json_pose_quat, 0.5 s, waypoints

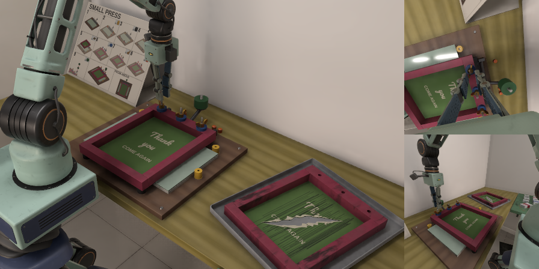R 529 72 936, 1 0 -100, 100 -2 1, 21. Base. Camera -387 -781 1621, 66 49 -56, 62 -79 3
{"arm": {"position": [0.529, 0.072, 0.936], "rotation": [0.002, 0.713, 0.701, 0.003], "gripper": 0.021}, "base": [0.000, 0.000, 0.000]}

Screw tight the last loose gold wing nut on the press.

{"arm": {"position": [0.526, 0.077, 0.936], "gripper": 0.031}}
